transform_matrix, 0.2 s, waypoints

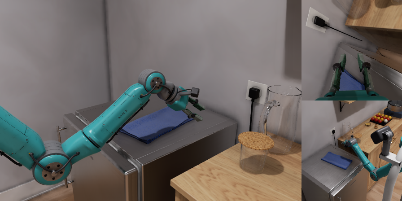R 1066 -159 93, 76 -26 -60, -65 -40 -64, 33. Camera 397 -729 482, 57 74 -37, 79 -61 0
matrix: 0.075 -0.651 0.755 1.066 -0.876 -0.405 -0.262 -0.159 0.476 -0.642 -0.601 0.093; gripper: 0.033

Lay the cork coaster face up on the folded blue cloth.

matrix: -0.041 -0.579 0.814 1.041 -0.899 -0.333 -0.283 -0.187 0.435 -0.744 -0.507 0.091
